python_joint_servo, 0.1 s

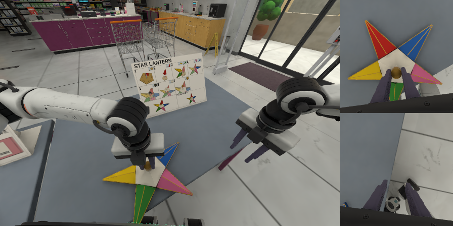R joints 114 62 -116 129 -84 79 -61, 350 -250 97, 0 0 -100, -82 -58 0, 50. L joints 87 32 -91 131 -94 89 -75, 296 90 75, 0 0 -100, 11 -99 0, 27. Torso joints 327. Base. Camera 150 4 497, 70 3 -72, 4 -100 0
right.servo_j([1.988, 1.082, -2.027, 2.248, -1.473, 1.386, -1.071])
right.gripper.move(0.050)
left.servo_j([1.520, 0.564, -1.592, 2.286, -1.635, 1.562, -1.307])
left.gripper.move(0.027)
torso.move(0.327)
base.move(0.000, 0.000, 0.000)

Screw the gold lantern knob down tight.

right.servo_j([1.989, 1.081, -2.026, 2.246, -1.470, 1.388, -1.072])
left.servo_j([1.522, 0.564, -1.602, 2.285, -1.639, 1.553, -1.796])
left.gripper.move(0.019)
torso.move(0.326)
